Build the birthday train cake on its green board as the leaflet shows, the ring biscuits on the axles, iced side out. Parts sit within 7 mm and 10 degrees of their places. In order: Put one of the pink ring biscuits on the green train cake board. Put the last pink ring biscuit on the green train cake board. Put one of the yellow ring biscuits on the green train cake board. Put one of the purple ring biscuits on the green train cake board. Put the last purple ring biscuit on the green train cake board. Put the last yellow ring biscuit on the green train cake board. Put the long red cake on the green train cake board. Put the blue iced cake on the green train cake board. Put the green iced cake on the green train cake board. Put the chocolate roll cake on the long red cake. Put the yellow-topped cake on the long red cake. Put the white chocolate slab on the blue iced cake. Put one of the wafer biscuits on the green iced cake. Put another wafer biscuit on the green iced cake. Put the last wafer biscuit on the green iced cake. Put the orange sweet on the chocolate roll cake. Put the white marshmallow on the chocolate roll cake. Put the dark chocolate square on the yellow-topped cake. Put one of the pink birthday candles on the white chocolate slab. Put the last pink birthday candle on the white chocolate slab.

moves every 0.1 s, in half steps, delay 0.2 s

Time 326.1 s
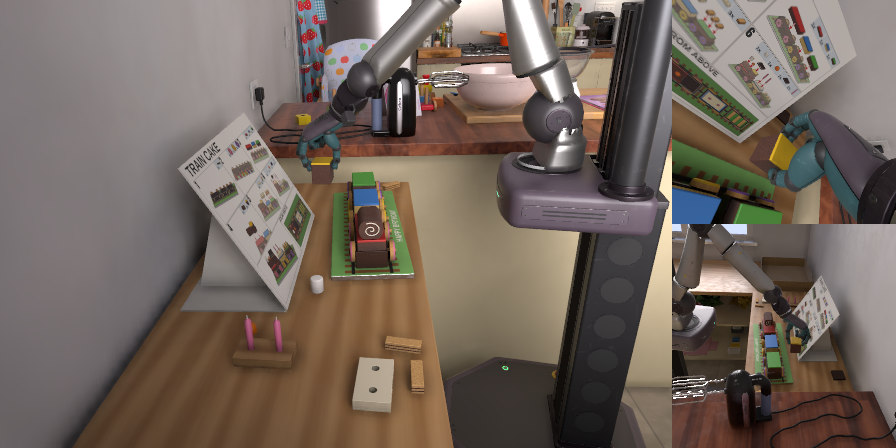C524 R490589545504596528401500512043t515514624i524572625m507572625r490541561l479540555e578477517

R566482380499492502500
R567490383498492503500
R568502389497492500500
R565516396497492500500
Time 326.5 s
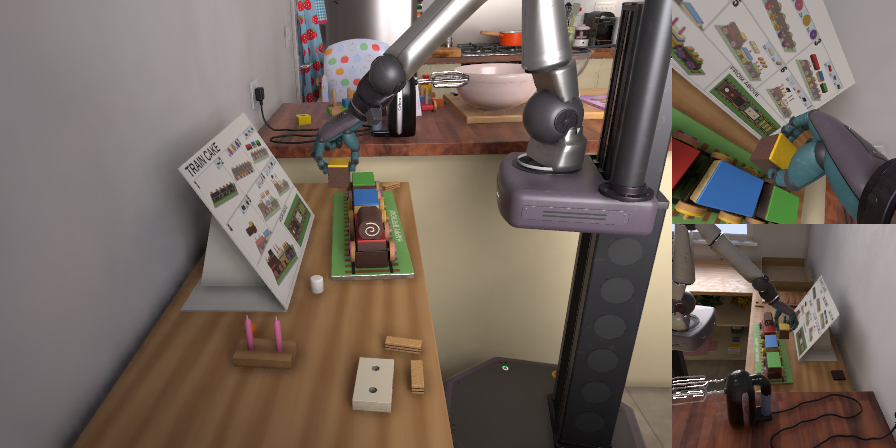C524 R501585525502596528400500508042t516515624i524572625m507572625r490541561l479540555e591473510

R558528409496492499500
R546536425
R532536445497494498500
R520528465
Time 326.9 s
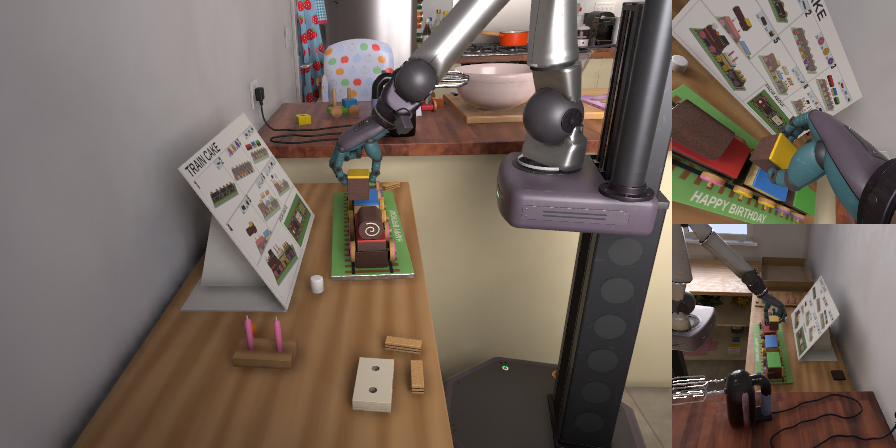C524 R511587507500596527400499503042t516515624i524572625m507572625r490541561l479540555e598472508

R510516483
hold
R503502500
Rt499504500m500497500
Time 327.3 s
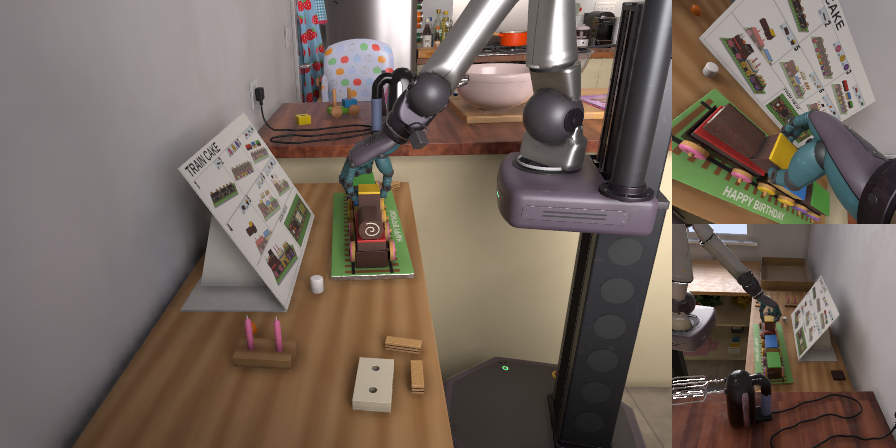C524 R515592499500597526400500501042t516515624i524572625m507572625r490541561l479540555e595472506

hold
hold
hold
R499500504501496498500
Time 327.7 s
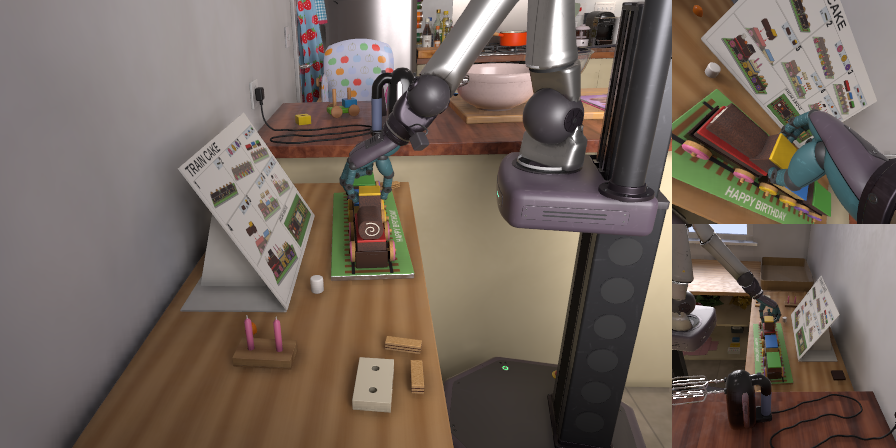C524 R515592499500597526400500501042t515515624i524572625m507571625r490541561l479540555e595472506

R497502505501492498500
R497506505
R499508502
R502510501
